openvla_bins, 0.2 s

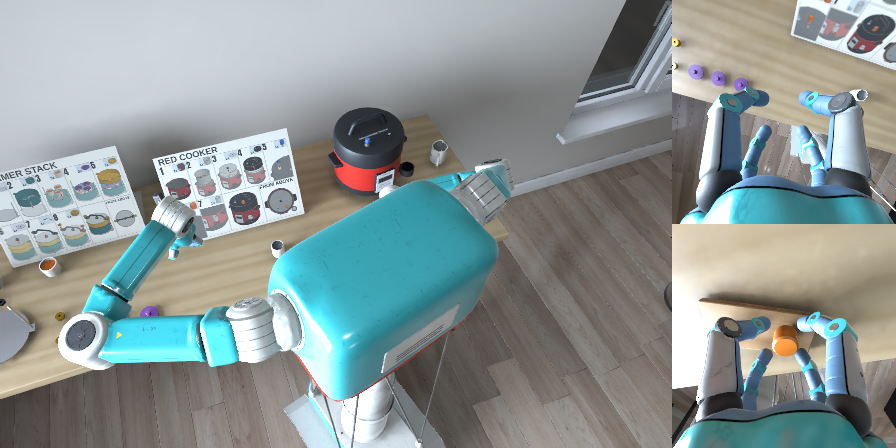R 161 60 1607, -1 59 81, 78 51 -37, 43, tips 0 -28 123, 28 0 123, 0 28 123, -29 0 123. L -396 41 1261, -24 27 93, 20 -93 32, 48, tips 0 31 123, 30 0 123, 0 -31 123, -31 0 123. Base. Camera 1356, -1 -59 -80

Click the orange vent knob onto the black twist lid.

128 128 128 128 128 128 74 128 132 128 124 128 128 128 124 128 131 128 128 128 128 128 128 128 128 97 128 128 128 128 128 128 128 128 128 128 128 128 128 128 128
